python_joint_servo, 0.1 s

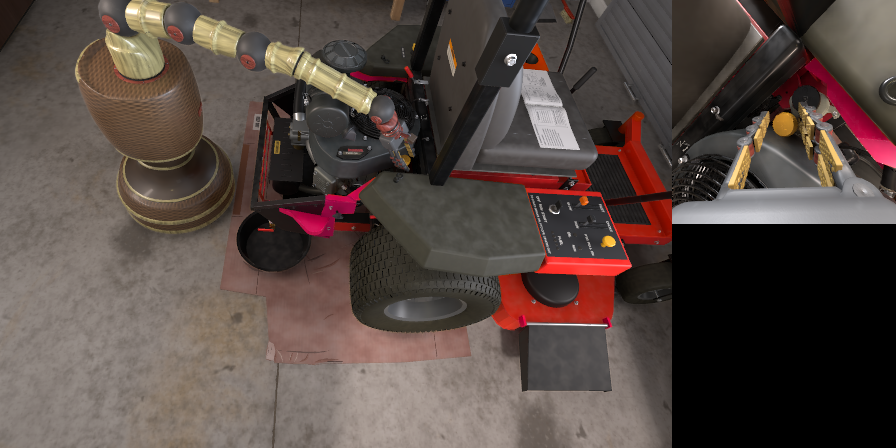R joints 19 81 3 20 17 47 -169, 993 -270 664, 52 4 -85, -52 -77 -36, 48. Torso joints 18. Camera 613 -1182 1727, 10 51 -86, 99 -1 11
arm.servo_j([0.333, 1.409, 0.057, 0.350, 0.296, 0.825, -2.949])
arm.gripper.move(0.048)
torso.move(0.018)

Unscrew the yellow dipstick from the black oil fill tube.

arm.servo_j([0.339, 1.366, 0.075, 0.417, 0.313, 0.782, -2.564])
arm.gripper.move(0.028)
